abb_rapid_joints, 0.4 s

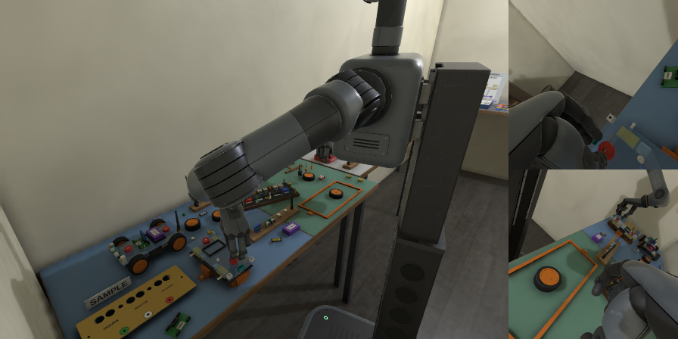R joints -41 54 19 127 93 -79 -80, 268 -369 122, 0 1 -100, 12 99 1, 31, tips 17 14 109, 27 79 110, 6 44 75, -13 40 67. L joints 36 70 -65 104 -106 101 9, 335 308 94, 2 0 -100, 83 -55 1, 17, tips 17 -31 124, 25 -61 124, 6 -68 127, -13 -41 67. Torso joints 787. Base. Camera -37 802 632, 46 -78 -42, -87 -49 -4
T_ROB_R: MoveAbsJ [-41.2,53.5,19.2,127.3,93.4,-78.8,-80.0], vmax, fine, tool0;
T_ROB_R: g_MoveTo 31.4;
T_ROB_R: Set_thumb [17.1,13.7,109.2];
T_ROB_R: Set_index [26.9,79.1,110.1];
T_ROB_R: Set_middle [5.6,44.0,74.8];
T_ROB_R: Set_ring [-13.1,40.2,66.7];
T_ROB_L: MoveAbsJ [36.4,70.4,-65.1,103.7,-105.9,101.4,9.1], vmax, fine, tool0;
T_ROB_L: g_MoveTo 17.3;
T_ROB_L: Set_thumb [17.1,-31.2,123.6];
T_ROB_L: Set_index [24.8,-61.5,124.2];
T_ROB_L: Set_middle [5.6,-68.5,127.1];
T_ROB_L: Set_ring [-13.1,-40.5,66.9];
Set_torso [787.2];
Set_base [0.0,0.0,0.0];

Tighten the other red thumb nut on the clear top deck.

T_ROB_R: MoveAbsJ [-41.3,53.5,19.2,127.3,93.3,-78.8,-80.0], vmax, fine, tool0;
T_ROB_R: Set_thumb [17.0,13.2,109.2];
T_ROB_R: Set_index [27.0,79.3,110.9];
T_ROB_R: Set_middle [5.6,44.0,74.9];
T_ROB_R: Set_ring [-13.2,40.2,66.7];
T_ROB_L: MoveAbsJ [24.7,74.3,-54.1,94.1,-81.5,89.1,39.9], vmax, fine, tool0;
T_ROB_L: g_MoveTo 14.5;
T_ROB_L: Set_thumb [16.2,-30.4,124.4];
T_ROB_L: Set_index [24.8,-62.5,125.0];
T_ROB_L: Set_middle [5.6,-61.9,124.6];
T_ROB_L: Set_ring [-13.2,-40.7,67.3];
